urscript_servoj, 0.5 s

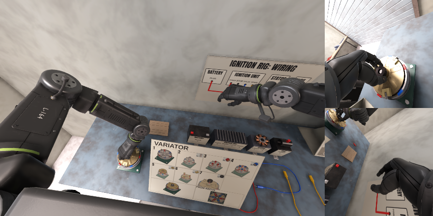R joints 109 68 -122 116 95 -25 -35, 512 -209 332, 38 0 -92, 32 94 13, 16, tips 13 19 104, 13 59 106, 5 36 62, -9 34 55, -18 33 50. L joints 84 27 -135 104 94 -77 -150, 326 204 101, -1 0 -100, 71 -70 0, 25, tips 13 -20 104, 21 -58 106, 4 -58 106, -8 -35 47, -18 -35 43. Torso joints 926. Base. Camera 129 8 740, 62 8 -78, 12 -99 0
servoj([1.9020, 1.1846, -2.1249, 2.0215, 1.6609, -0.4447, -0.6087]) # right
rq_move(204) # right
set_thumb([0.013, 0.019, 0.104]) # right
set_index([0.013, 0.059, 0.106]) # right
set_middle([0.005, 0.036, 0.062]) # right
set_ring([-0.009, 0.034, 0.055]) # right
set_little([-0.018, 0.033, 0.050]) # right
servoj([1.4664, 0.4727, -2.3489, 1.8107, 1.6396, -1.3356, -2.6125]) # left
rq_move(175) # left
set_thumb([0.013, -0.020, 0.104]) # left
set_index([0.021, -0.058, 0.106]) # left
set_middle([0.004, -0.058, 0.106]) # left
set_ring([-0.008, -0.035, 0.047]) # left
set_little([-0.018, -0.035, 0.043]) # left
set_torso([0.926])
set_base([0.000, 0.000, 0.0000])

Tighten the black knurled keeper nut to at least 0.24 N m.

servoj([1.9039, 1.1850, -2.1245, 2.0231, 1.6598, -0.4464, -0.6063]) # right
rq_move(202) # right
servoj([1.4602, 0.5364, -2.3167, 1.7635, 1.7731, -1.2852, -2.4945]) # left
rq_move(141) # left
set_thumb([0.013, -0.014, 0.104]) # left
set_index([0.020, -0.065, 0.105]) # left
set_middle([0.004, -0.065, 0.105]) # left
set_ring([-0.008, -0.034, 0.050]) # left
set_little([-0.018, -0.034, 0.044]) # left
set_base([0.000, 0.000, -0.0003])
